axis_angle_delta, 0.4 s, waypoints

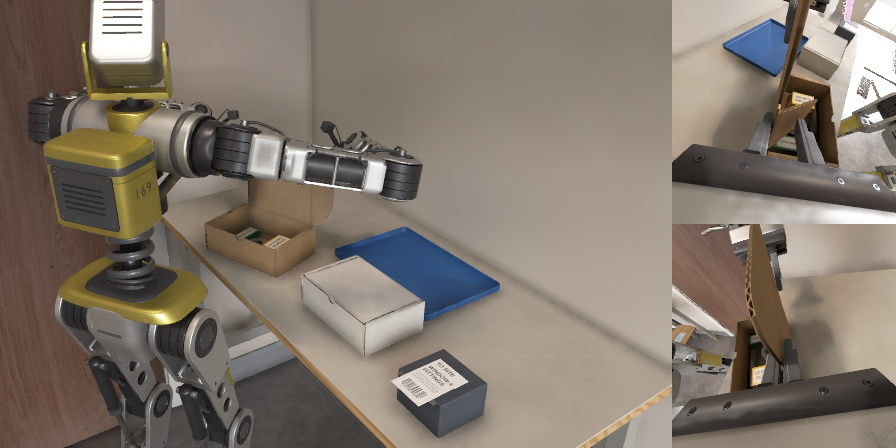R 437 -165 197, 17 80 -57, 97 -24 -4, 3. L 463 5 173, -21 -79 -57, -97 23 4, 31. Base. Camera -962 -825 865, 82 33 -46, 38 -93 1

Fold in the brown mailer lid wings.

right position: -0.1 0.1 0.0; rotation: -0.16 0.09 0.98 0.1; gripper: 0.0
left position: 0.8 -1.6 -0.1; rotation: -0.49 -0.64 0.60 0.1; gripper: 1.4
base: 0.0 0.0 0.0
